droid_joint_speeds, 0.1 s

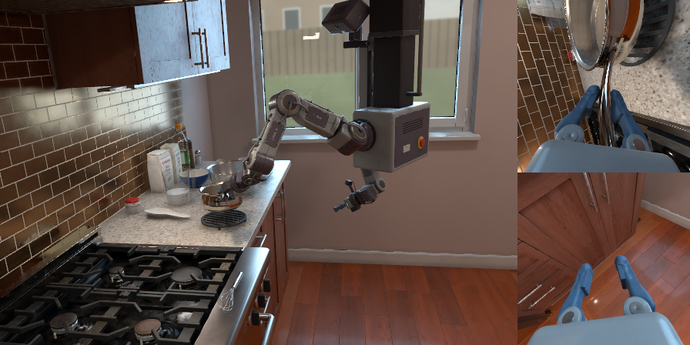R joints 67 3 6 100 -76 87 96, 330 -142 825, 84 2 -54, 3 -100 1, 32. L joints 143 41 -59 103 -61 9 27, 365 529 1067, 83 2 -56, -56 19 -81, 12. Torso joints 572. Base. Camera -771 1484 1548, 68 -68 -27, -72 -69 -6

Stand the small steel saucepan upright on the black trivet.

[0.01, -0.02, -0.02, 0.02, -0.02, 0.02, 0.01, 0.55, -0.03, 0.02, 0.02, -0.01, 0.00, 0.01, -0.01, 0.99, -0.003, 0.000, 0.000, 0.00]
